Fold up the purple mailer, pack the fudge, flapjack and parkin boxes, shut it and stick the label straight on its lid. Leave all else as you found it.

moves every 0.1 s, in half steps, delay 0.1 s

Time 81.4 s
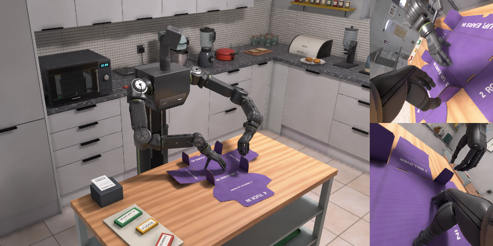C525 R549778687501600500600499493081t513489603i518589604m503589605r490590602l476588586e451731682 L588755688515596478582500557021t513478604i517445605m503443605r489441602l477439592e590708781

hold
R497520505 L500500500500502500500
hold
hold
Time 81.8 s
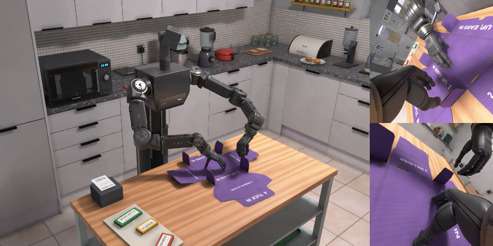C525 R549778687502600500600498493081t513489603i518589604m504590605r490590602l476588586e451731682 L587755685514597480586498551025t513479604i517442605m503442605r489441602l477439592e588708775

L508522514500502500500i500501500r500501500l500501500e503502510
Rm502497502 L512542528t500498500i500502500m500502500r500502500l500502500
L513556529t501493499i500503500
L510556520t500499500i500501500
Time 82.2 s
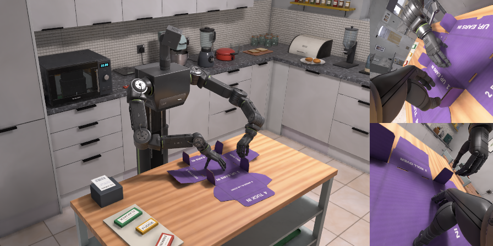C525 R549778687502600500600498493081t513489603i518589604m504591605r490590602l476588586e451731682 L587758687514597480587498550025t513479604i517442605m503442605r489442602l477440592e588708777

L505540509t500492498i500504499m500502499
Lt499502500i500499500m501500500
Rm502497502 Lt500503501m500499501
L502502499t500502501i500500501m500502501r500503500l500503500
